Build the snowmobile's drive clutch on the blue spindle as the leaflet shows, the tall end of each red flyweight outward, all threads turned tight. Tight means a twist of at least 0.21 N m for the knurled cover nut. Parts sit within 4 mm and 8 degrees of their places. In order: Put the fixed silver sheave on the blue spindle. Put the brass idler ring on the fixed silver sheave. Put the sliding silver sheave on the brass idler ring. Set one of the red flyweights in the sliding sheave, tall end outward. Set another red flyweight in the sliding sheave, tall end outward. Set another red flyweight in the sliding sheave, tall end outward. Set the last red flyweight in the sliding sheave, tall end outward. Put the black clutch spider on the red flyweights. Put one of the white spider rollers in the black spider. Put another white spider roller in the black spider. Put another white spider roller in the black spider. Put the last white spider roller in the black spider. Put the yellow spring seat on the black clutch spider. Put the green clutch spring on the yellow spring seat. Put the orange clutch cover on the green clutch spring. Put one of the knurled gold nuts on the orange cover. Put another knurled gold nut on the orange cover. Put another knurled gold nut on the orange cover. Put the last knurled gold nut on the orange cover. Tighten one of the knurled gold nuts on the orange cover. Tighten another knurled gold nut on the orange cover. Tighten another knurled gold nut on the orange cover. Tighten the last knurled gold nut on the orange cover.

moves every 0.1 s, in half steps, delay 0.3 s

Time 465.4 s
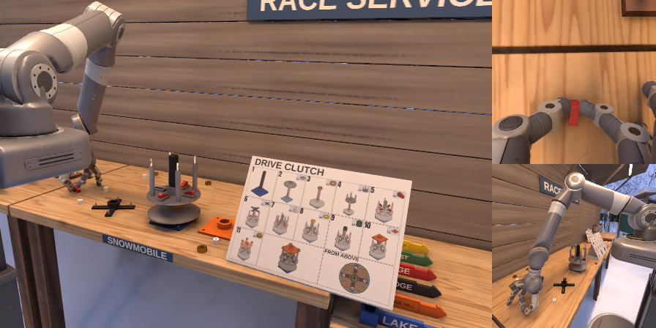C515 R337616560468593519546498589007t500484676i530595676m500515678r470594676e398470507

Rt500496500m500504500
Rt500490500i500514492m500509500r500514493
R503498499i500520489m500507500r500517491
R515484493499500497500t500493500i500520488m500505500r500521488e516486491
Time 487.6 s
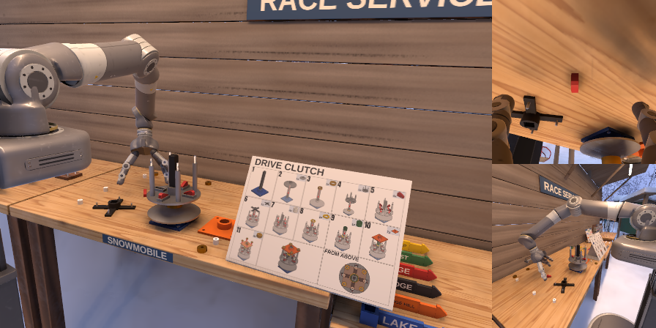C515 R408606560508591458598500519147t500413677i530625657m500584679r470625657e422490508

R500502500500498500500t500506500m500489500
Rt500506500m500488500
Rt500507499m500488500
R500502500t500508499m500488500
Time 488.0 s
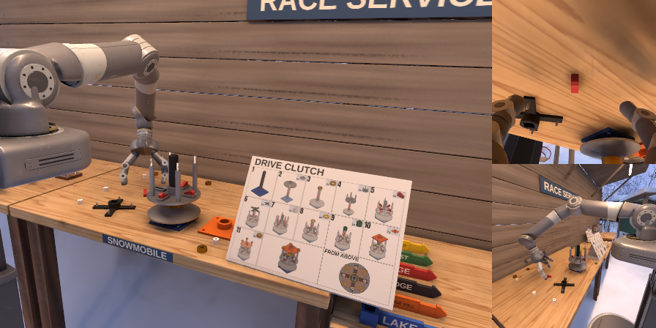C515 R408607560508591458598500519122t500424676i530625657m500569678r470625657e422491508

Rt500508499m500488500
R500502500500498500500t500509500m500488500
Rt500509500m500488500
Rt500510500m500488500
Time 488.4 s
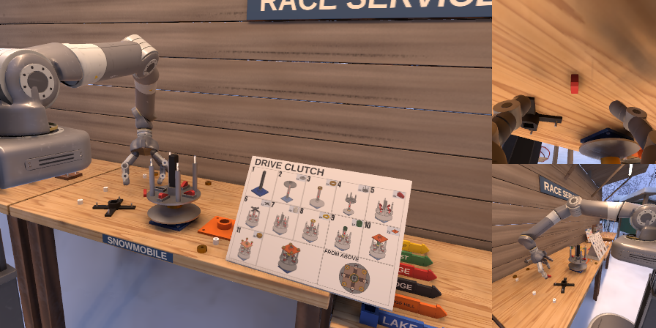C515 R408607560508591458598500520099t500432676i530625657m500555678r470625657e421491508

R500502500t500510500m500488500
R500502500501498498500t500510500m500488500
R498502499t500511500m500488500
Rt500512500m500495500
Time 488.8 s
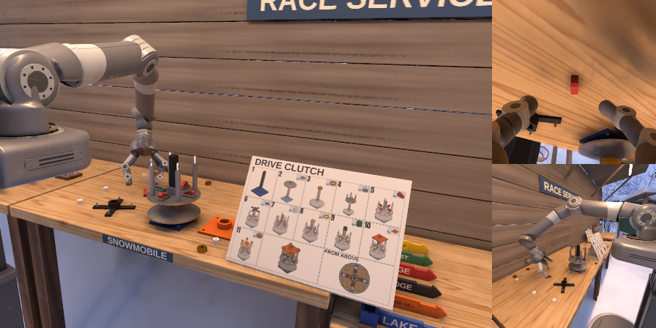C515 R408607560509591458598500521074t500442676i530625657m500540678r470625657e421491508

R500502500t500512500m500495500
R502502501499498502500t500512500
R500502500t500512500
R500502500t500508500
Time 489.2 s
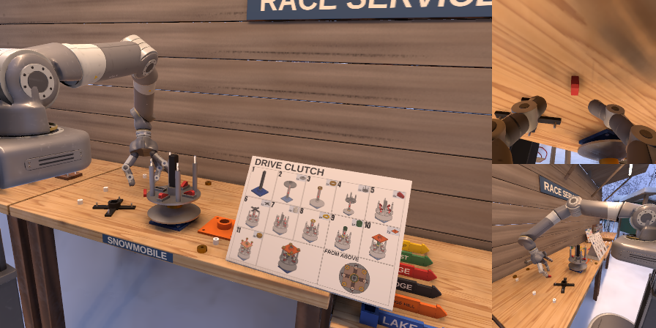C515 R407608560510591459598499522050t500455676i530625657m500529678r470625657e421491509

Rt500504499i500499501m500492498r500498502
Rt500503500i500500499m500500499r500500499
R500502500501498498500t500504499i500499500m500497499r500499500
Rt500508498i500497502m500492497r500496504
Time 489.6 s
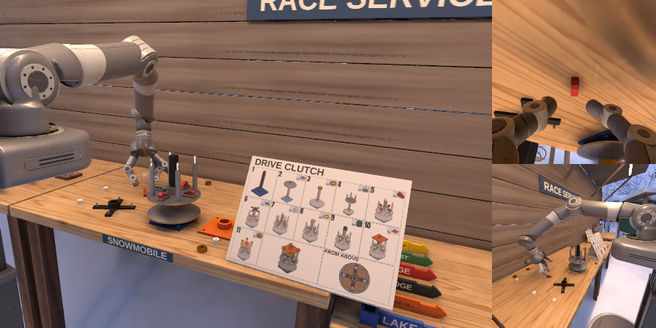C515 R407608560509591459597500523035t500467676i530624657m500526678r470625657e421492509

Rt500501500i500503497m500501501r500501499
R500502500t500501501i500503497m500505502r500502499
Ri500503497m500507502
hold
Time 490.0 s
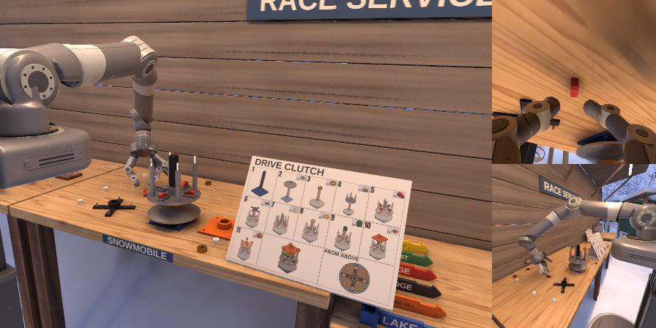C515 R407609560511591459597499524023t500472675i530618663m500519676r470622659e420492509

R500500500500498500500
Ri500506495
hold
hold
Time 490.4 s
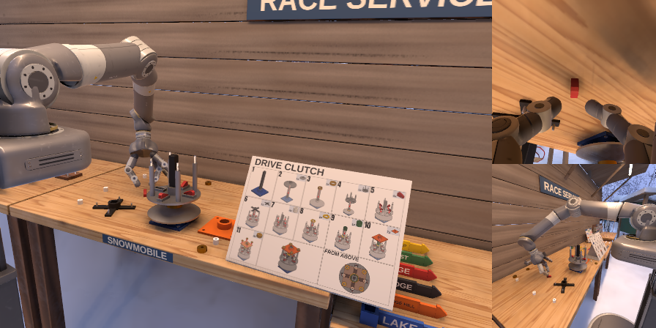C515 R407609561511591459597499524031t500472676i530615665m500526678r470625657e420492509

R500512500t500505500i500507494m500495500
R503524499
R503528499t500505500i500505495m500495500
R500524500t500505500m500495500
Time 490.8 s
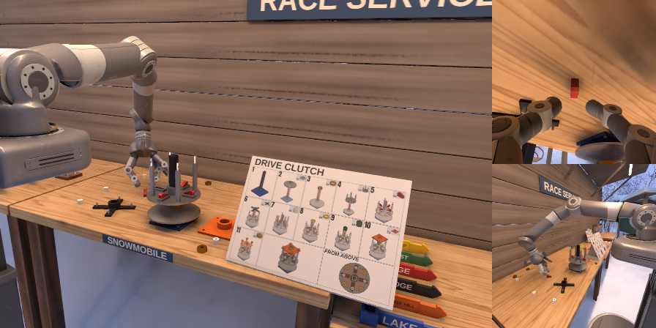C515 R407609561511591459597499525030t500472676i530619662m500526678r470625657e420493509

R500518500t500505500m500495500
R500512500t500505500m500495500
Rt500505500m500495500
Rt500505500m500495500
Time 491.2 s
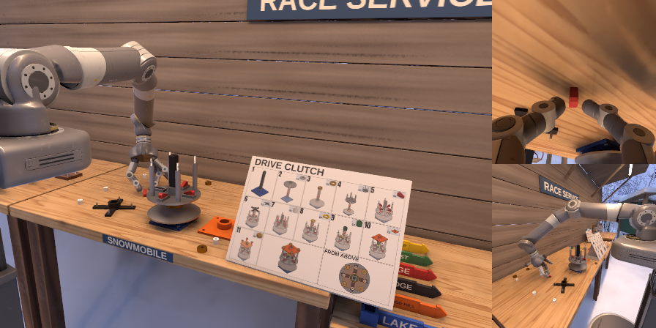C515 R408615560511590459597499524018t500478676i530621661m500519678r470625657e419497510

Rt500502500m500495500
Rt500502499i500505496m500496498
Rt500506497i500502498m500491495r500497503
R500496500t500510496i500497502m500486493r500492507
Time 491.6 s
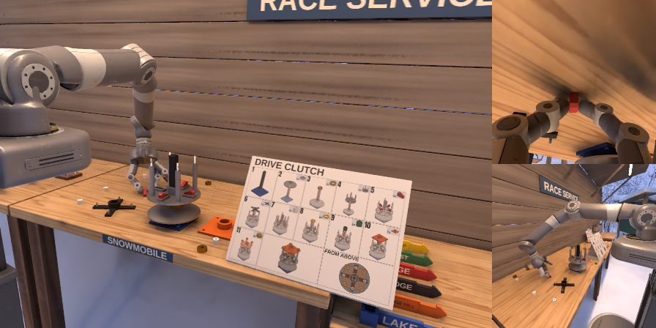C515 R408616561511591459597499525009t500482676i530620661m500515679r470625657e419497510

R500478500i500493506
R502458494500498500500i500494505r500491507e512466490
R507442475499484497500i500496503r500491507e515438482
R517434453498468495500i500496503r500492505e515416476
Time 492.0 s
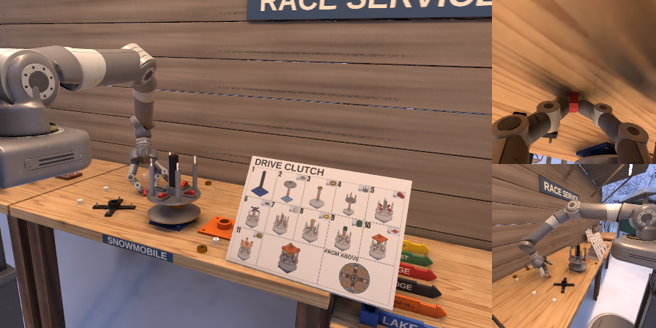C515 R408615561511591459597499525007t500483676i530616665m500514677r470620661e419495510

R525430432497458490500i500497502r500494504e515400465
R533430416497456490500r500495503
R539434406497456490500r500494504
R541442400497456490500
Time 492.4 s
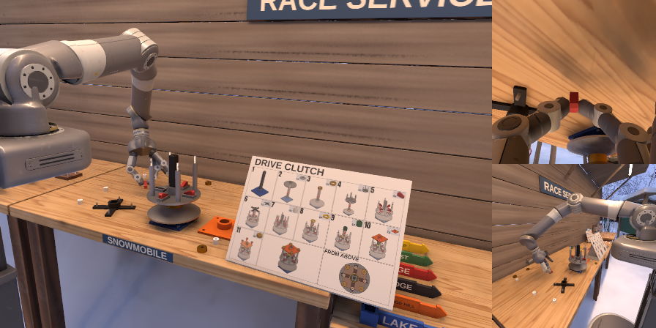C515 R411600551523590462589496545007t500483676i530609669m500514677r470609669e423478504

R542454396500456489500i500498501
R543466394500454489500e507416434
R543480399500452489500i500498501r500500499
R541494411502452490500i500497502r500501499
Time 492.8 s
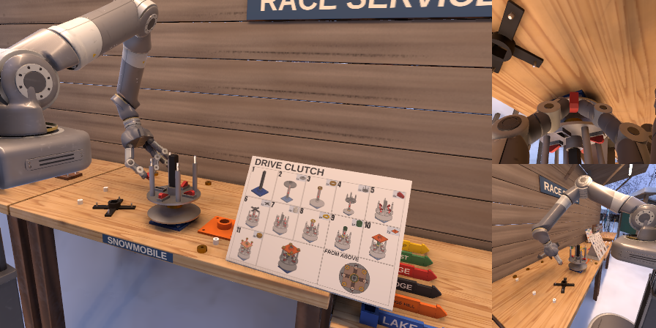C515 R419588533539588472572491569007t500483676i530608670m500514677r470604673e425454490

R532508437501466492500i500496502r500499500
R524518462499484496500r500496502
R516516485498494499500
Ri500497501r500496502
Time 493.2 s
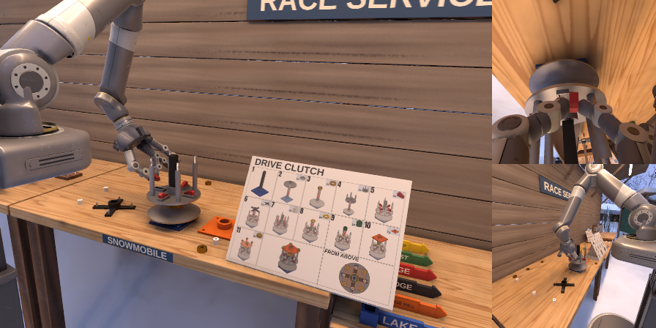C515 R429585512553584490542484590007t500483676i530605672m500514677r470603673e425442480

hold
Ri500496502r500497501
Ri500496502
R502500501499500497500
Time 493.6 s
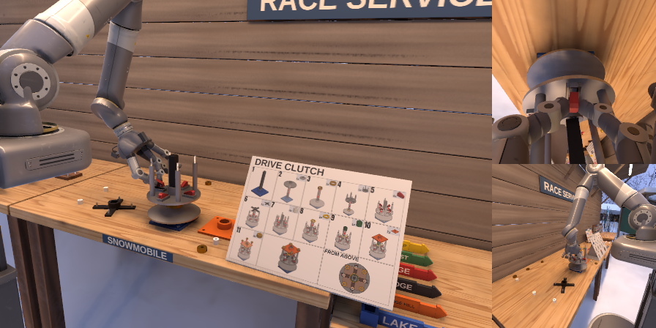C515 R432588509554584493537484592007t500483676i530600674m500514677r470598675e426442480

R501500503499498496500r500498500
R501504503501498496500
R500508500501500498500
R499508497
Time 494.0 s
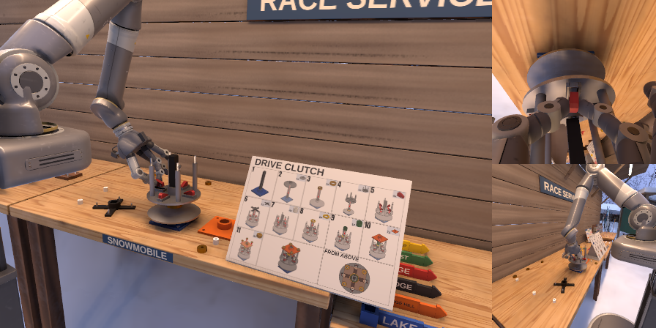C515 R432588509555583492537484592007t500483676i530596676m500514677r470596676e425443481

R499506497
R498506499497500501500
R499504502492500504500
R501502504489502507500
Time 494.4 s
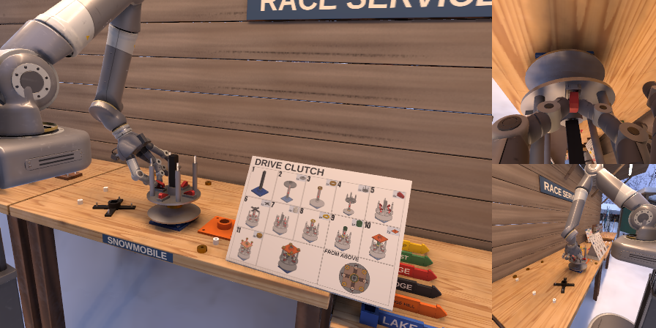C515 R432589509556583493536484592007t500483676i530596676m500514677r470594676e425444483

R500500506488502510500
R502502505491502514500
R506504502496500518500
R504504499500500517500
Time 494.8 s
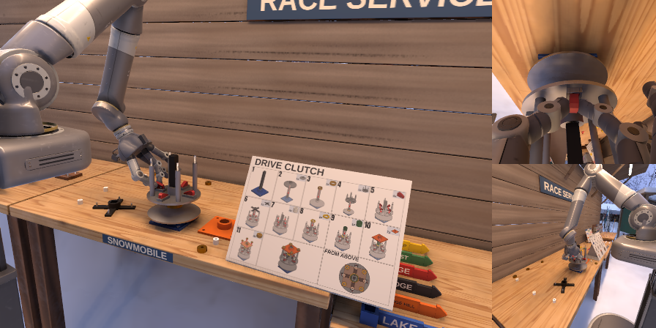C515 R432590510553584487537491592007t500484676i530596676m500514677r470594676e427446483

R504502499502500513500e530498477
hold
hold
hold
